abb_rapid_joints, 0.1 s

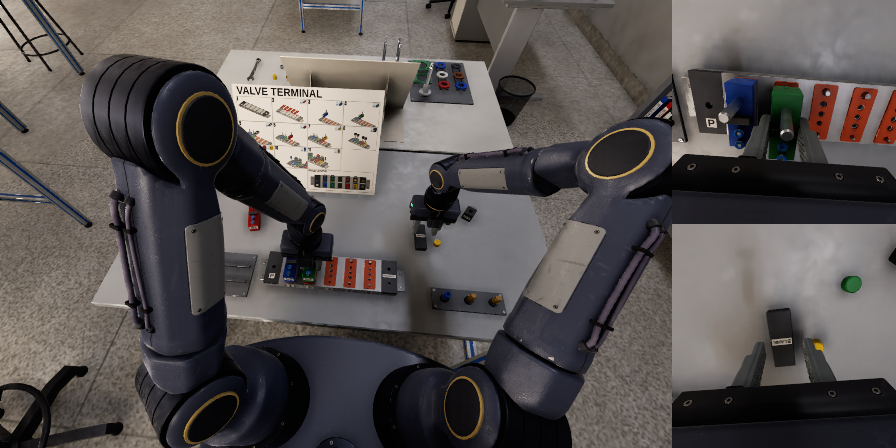R joints 8 48 12 96 -42 45 32, 497 -193 46, 0 0 -100, 0 -100 0, 43. L joints -35 40 -20 123 -15 25 33, 354 100 65, 0 0 -100, 0 -100 0, 30. Torso joints 556. Base. Head 6 57. Camera 43 6 736, 54 5 -84, 10 -100 0
T_ROB_R: MoveAbsJ [7.9,47.6,11.5,96.0,-42.1,45.3,32.4], vmax, fine, tool0;
T_ROB_R: g_MoveTo 43.2;
T_ROB_L: MoveAbsJ [-34.8,40.4,-19.8,123.4,-14.9,25.3,32.5], vmax, fine, tool0;
T_ROB_L: g_MoveTo 29.7;
Set_torso [555.7];
Set_base [0.0,0.0,0.0];
Set_head [5.6,56.7];

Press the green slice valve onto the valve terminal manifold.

T_ROB_L: MoveAbsJ [-34.8,40.3,-19.8,123.4,-15.0,25.4,32.5], vmax, fine, tool0;
T_ROB_L: g_MoveTo 0.0;
Set_base [0.1,0.0,0.0];
